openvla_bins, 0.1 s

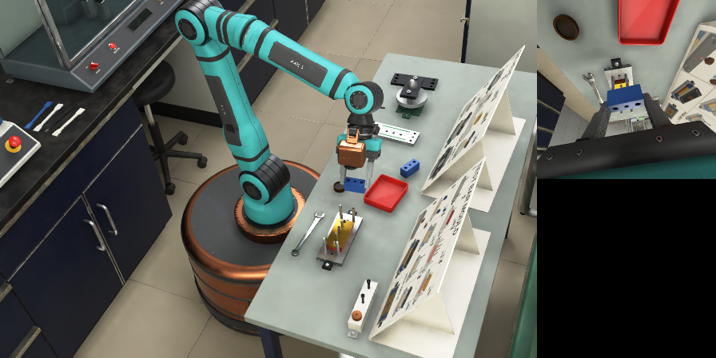R 232 7 1739, -7 96 26, 93 16 -33, 56. Camera 1370, -13 -71 -69

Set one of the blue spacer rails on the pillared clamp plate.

125 135 129 128 130 130 95
